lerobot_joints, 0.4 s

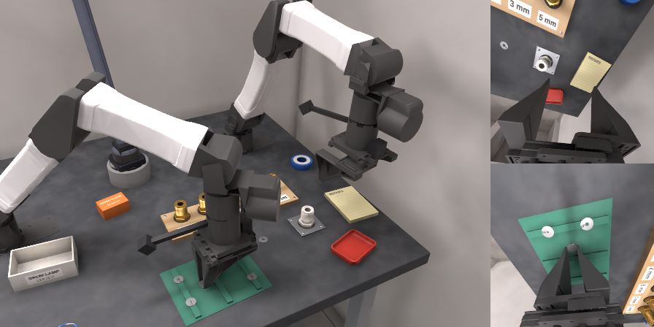R joints 41 46 64 69 90 -41, 401 -38 14, 0 1 -100, -99 14 0, 17. L joints 1 27 73 82 90 0, 397 294 113, -5 0 -100, 1 100 0, 75. Camera 860 -290 607, -67 50 -55, 61 80 -1
{"right_j1.pos": 41.3, "right_j2.pos": 46.2, "right_j3.pos": 64.1, "right_j4.pos": 69.3, "right_j5.pos": 89.7, "right_j6.pos": -40.9, "right_grip.pos": 23, "left_j1.pos": 0.8, "left_j2.pos": 27.2, "left_j3.pos": 73.2, "left_j4.pos": 82.4, "left_j5.pos": 89.8, "left_j6.pos": 0.4, "left_grip.pos": 100}

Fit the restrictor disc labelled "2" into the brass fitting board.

{"right_j1.pos": 38.2, "right_j2.pos": 36.0, "right_j3.pos": 80.4, "right_j4.pos": 55.3, "right_j5.pos": 82.4, "right_j6.pos": -43.4, "right_grip.pos": 20, "left_j1.pos": 0.8, "left_j2.pos": 27.2, "left_j3.pos": 73.2, "left_j4.pos": 82.4, "left_j5.pos": 89.8, "left_j6.pos": 0.4, "left_grip.pos": 100}
